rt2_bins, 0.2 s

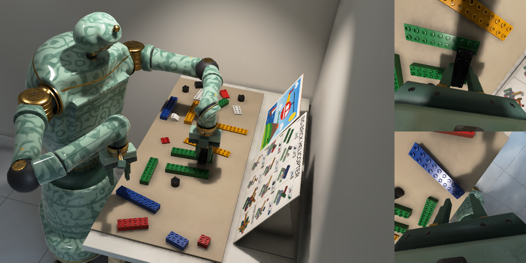R 442 -195 82, 1 0 -100, -43 -90 0, 43. L 584 97 59, 0 0 -100, 91 41 1, 30. Base. Camera 1185 -954 1084, -41 68 -60, 82 56 7

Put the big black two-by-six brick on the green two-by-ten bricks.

0 128 128 128 128 128 128 154 128 128 124 128 128 128 255 128 128 128
